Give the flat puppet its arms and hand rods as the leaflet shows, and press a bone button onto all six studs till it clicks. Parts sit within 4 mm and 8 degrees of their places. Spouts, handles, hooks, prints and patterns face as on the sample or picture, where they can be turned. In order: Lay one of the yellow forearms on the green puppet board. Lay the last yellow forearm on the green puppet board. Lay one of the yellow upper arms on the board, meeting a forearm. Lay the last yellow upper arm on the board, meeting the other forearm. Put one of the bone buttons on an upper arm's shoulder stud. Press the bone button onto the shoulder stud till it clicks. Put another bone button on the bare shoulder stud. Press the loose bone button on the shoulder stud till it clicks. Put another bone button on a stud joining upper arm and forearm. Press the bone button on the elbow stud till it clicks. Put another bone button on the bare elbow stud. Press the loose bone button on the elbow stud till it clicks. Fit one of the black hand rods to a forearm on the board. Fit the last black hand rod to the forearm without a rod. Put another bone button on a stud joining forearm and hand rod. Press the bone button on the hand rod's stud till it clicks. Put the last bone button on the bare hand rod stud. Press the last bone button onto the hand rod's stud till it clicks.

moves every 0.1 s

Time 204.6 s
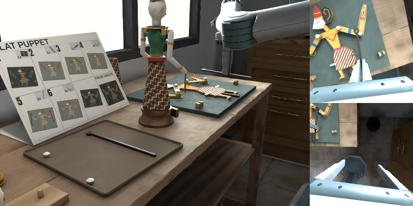C518 R662527612500600500564500577128e714472678 L578576574500600500569500573007e567523492

L497504564500481500500
L497505560501481501500
L498507549501484501500
L499508536501488501500
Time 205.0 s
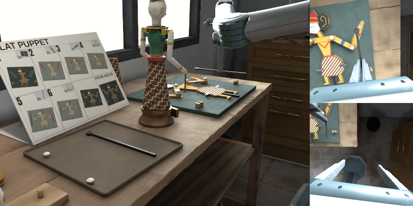C518 R662527613500600500564500577128e714472678 L577578595500600499551500586007e569525512

L499508520501493501500
L499508508
L500506502
L501504500
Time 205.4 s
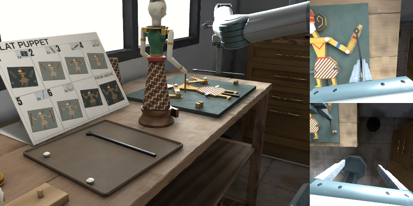C518 R662527612500600500564500577128e714472678 L577581600500600500546500589007e571526516

L501503500
hold
hold
L500500499
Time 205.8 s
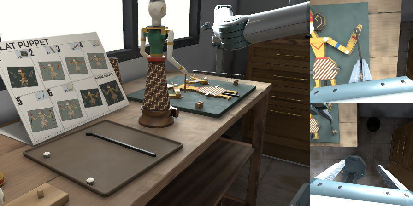C518 R662527613500600500564500577128e714472678 L577582600499600500546500589007e571527516

hold
hold
L501499499
hold
hold
hold
hold
L500499499
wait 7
L501503500
L501506500500499500500
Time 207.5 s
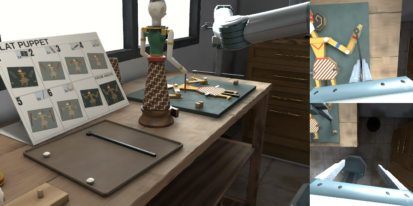C518 R662527613500600500564500577128e714472678 L576582600499600500546500589007e571527516

L501508500
L500508500
L501508499
L501508499e501502501
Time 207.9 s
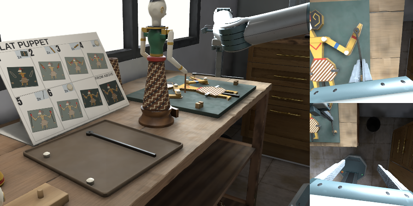C518 R662527613500600500564500577128e714472678 L576585600500600500545500589007e571529516

L501508499e501502501
L500508500e501502501
L500507499
L500505499
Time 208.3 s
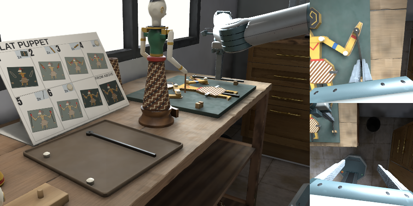C518 R662527613500600500564500577128e714472678 L576588600500600500545500589007e572529516

hold
hold
L501500500
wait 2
L501500500500500499513
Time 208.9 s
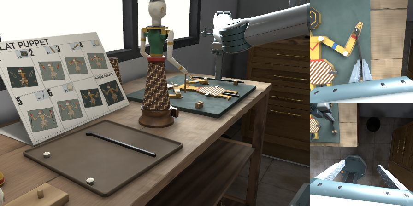C518 R662527612500600500564500577128e714472678 L576589600499600500545500589007e572530516

hold
hold
L501499499500500500500
L501494499
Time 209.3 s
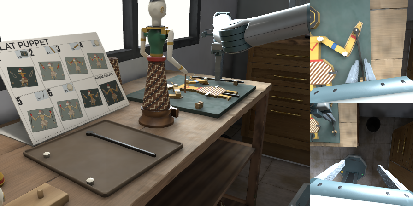C518 R662527613500600500564500577128e714472678 L576589600500600500545500589020e572530516

L501487499
L501476494
L503465485500501500500
L505462470500502500500e490481477
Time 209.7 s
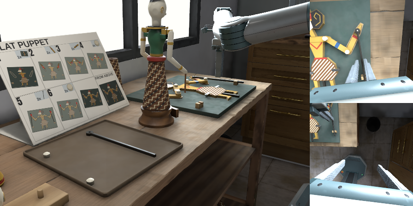C518 R662527613500600500564500577128e714472678 L577583599500600500546500589020e571527514

L508469454500503500500e487476462
L509480442500504500500e487479448
L511490435500504499500e490486440
L512496432499504499500
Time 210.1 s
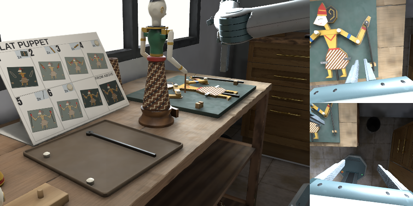C518 R662527612500600500564500577128e714472678 L579575585499600501549500587020e566520498

L512498431499504499500
L512499431499504499500
L512499431499504499500
L512500431499503499500
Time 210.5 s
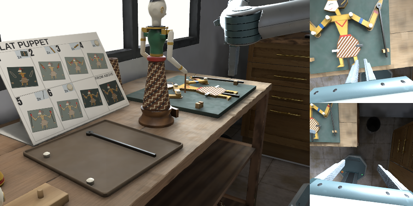C518 R662527612500600500564500577128e714472678 L583574559500600501553500585020e567519476

L512500431499503499500
L512500432499504500500
L512500432499504500500
L512499436499503500500
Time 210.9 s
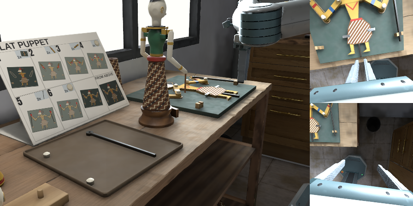C518 R662527612500600500564500577128e714472678 L586575539500600500556500583020e572516453

L510499443499503499500
L508499457
L505499476
hold
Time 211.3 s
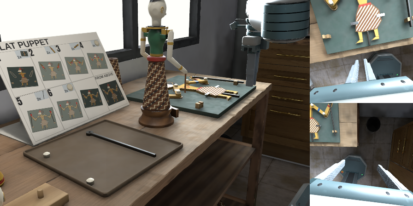C518 R662527612500600500564500577128e714472678 L589574520500600500559500581020e579512436

L502499498500500500500
hold
hold
hold
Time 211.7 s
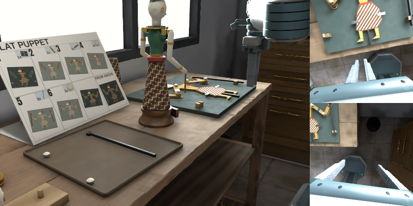C518 R662527612500600500564500577128e714472678 L590575520500600500559500581020e580512435

B500505500
B500514500
B499525500
B498534500
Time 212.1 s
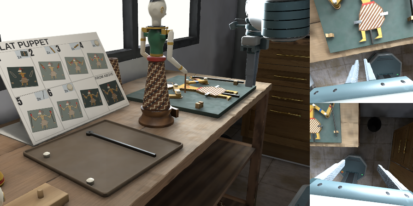C518 R659527609500600499564500577128e710472674 L587574516500600500559500581020e576512431

B498543500
B499550500
B498556499
B498561499
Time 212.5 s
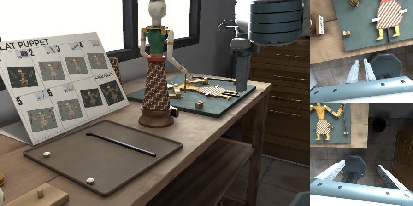C518 R646527591500600500564500577128e697472657 L573574499500600500559500581020e563512414

B498564500
B498566500
B497567500
B497567500
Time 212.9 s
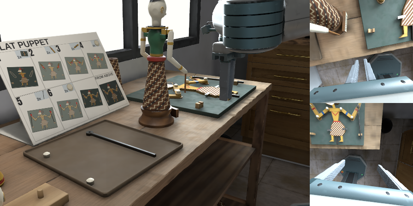C518 R630527571500600500564500576128e679472634 L557575479500600500559500581020e545512392

B497564500
B498560500
B498555500
B498549500
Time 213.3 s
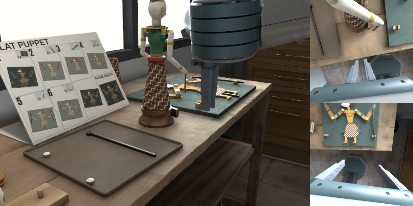C518 R613527549500600500564500577128e663472613 L540575456501600500559499581020e528512371

B499541500
B499532500
B499523500
B500513500
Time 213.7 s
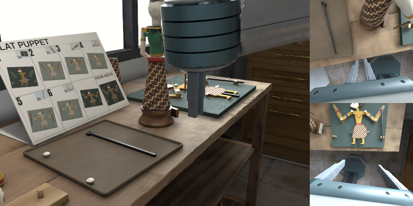C518 R602527535500600500564500576128e654472601 L529575443501600500559499581020e519512359

hold
hold
hold
hold
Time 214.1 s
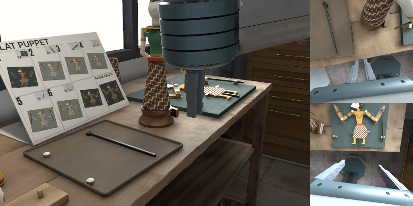C518 R601527535500600500564500576128e653472601 L529574443500600500559500581020e518512358

hold
hold
hold
hold
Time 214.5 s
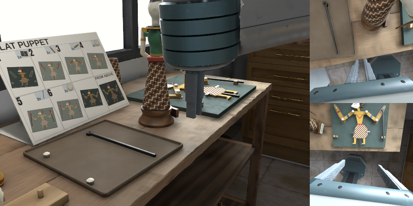C518 R601527535500600500564500577128e653472601 L528575442501600500559500581020e518512358

L488499498
L472499496
L454500493
L442501491
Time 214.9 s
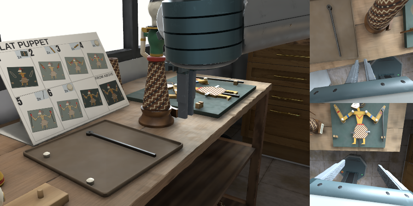C518 R601527535500600500564500576128e653472601 L521575441501600500559499581020e519511356

L435503490
L433505490
L434509490
L438513491
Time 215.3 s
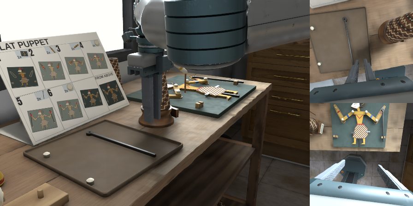C518 R601527535500600500564500576128e653472601 L498577438502600500559499581020e520511356

L452517493
L468520495
L484518497
L494514499
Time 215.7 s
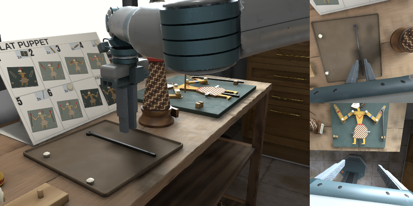C518 R601527535500600500564500576128e653472601 L485583436501600500559499581020e519513358

L499509500
L501505500
L501502500
hold
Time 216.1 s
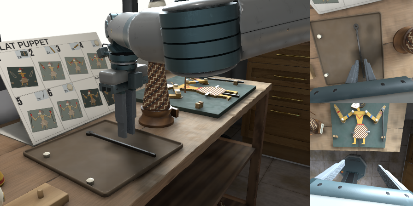C518 R601527535500600500564500576128e653472601 L484586435501600500559500581020e519514358

hold
hold
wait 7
L501504501
L500510501
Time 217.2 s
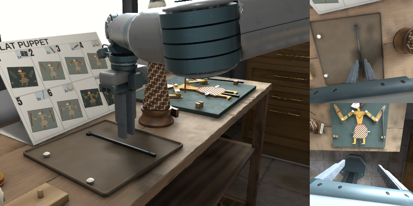C518 R601527535500600500564500576128e653472601 L484587436500600500559500581020e519514358

L500516501
L500518500
L501515500
L502511500
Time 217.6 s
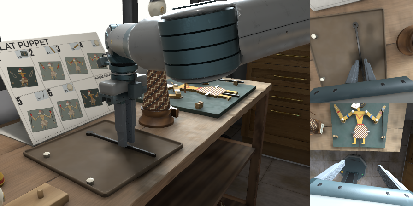C518 R601527535500600500564500576128e653472601 L484592436501600500559500581020e519516358

hold
L501502500
L501500500
L501500500500500500480
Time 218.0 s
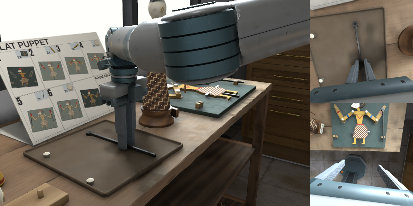C518 R601527535500600500564500576128e653472601 L484594436501600500559500581020e519517359

hold
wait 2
L501497500
L501491500
L502481499
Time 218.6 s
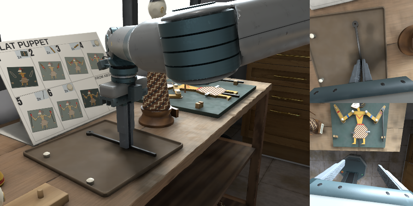C518 R601527535500600500564500576128e653472601 L484593436501600500559500581007e519517359

L505466496500497500500e501485494
L511455490500493500500e504482489
L522454479500489500500e512478476
L534461468500486500500
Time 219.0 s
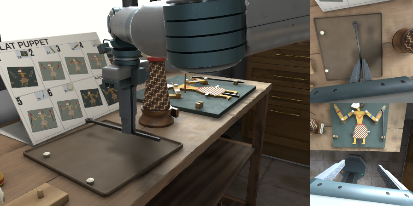C518 R601527535500600500564500577128e653472601 L487581433500600500553500585007e520511354

L543474459500485500500
L548485455500484499500
L550494453500483499500
L551497452500483499500
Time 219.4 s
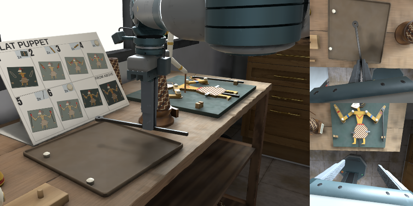C518 R601527535500600500564500576128e653472601 L502574418500600500537500593007e532503339

L551499452500483499500
L550499453500484499500
L546499457500486499500
L539499464499489499500e541478472
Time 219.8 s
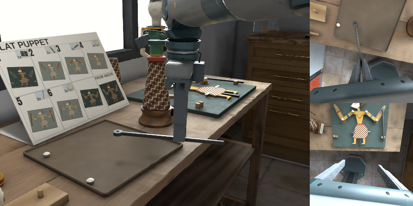C518 R601527535500600500564500576128e653472601 L518574403500600501519500598007e549493324

L526499476
hold
hold
L502499500500500500500
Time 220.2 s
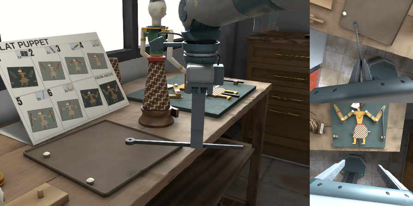C518 R601527535500600500564500576128e653472601 L524574397501600500513500599007e556489320

hold
hold
B500498500
B500491500
